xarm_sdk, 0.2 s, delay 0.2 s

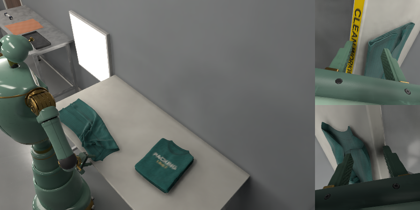R 198 -277 14, 77 0 -63, -63 -1 -77, 56. L 196 288 15, 77 1 -64, 64 -1 77, 53. Base. Camera -231 -1263 1496, 53 50 -68, 72 -69 5
right.set_servo_cartesian([197.7, -277.1, 13.7, -129.3, -0.5, -89.5])
right.set_gripper_position(430)
left.set_servo_cartesian([195.7, 288.1, 15.4, 129.4, -0.7, 90.0])
left.set_gripper_position(412)
base.move(0.0, 0.0, 0.0)

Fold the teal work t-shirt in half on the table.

right.set_servo_cartesian([195.5, -276.3, 10.7, -129.5, -0.5, -89.6])
right.set_gripper_position(523)
left.set_servo_cartesian([194.5, 287.4, 11.0, 129.3, -0.2, 90.0])
left.set_gripper_position(528)
base.move(-0.2, 0.0, 0.0)
